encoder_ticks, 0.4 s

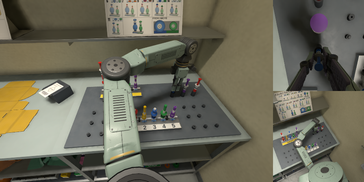R joints -20 105 90 80 75 93 24, 772 -210 91, 0 0 -100, -99 -11 0, 21. Torso joints 558. Base. Camera 240 3 534, 74 3 -67, 4 -100 0
1824,3248,3075,2954,2898,3102,2316,21,558,0,0,2048

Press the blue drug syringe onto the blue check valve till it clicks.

1805,3290,3038,2959,2862,3143,2316,10,558,0,0,2048
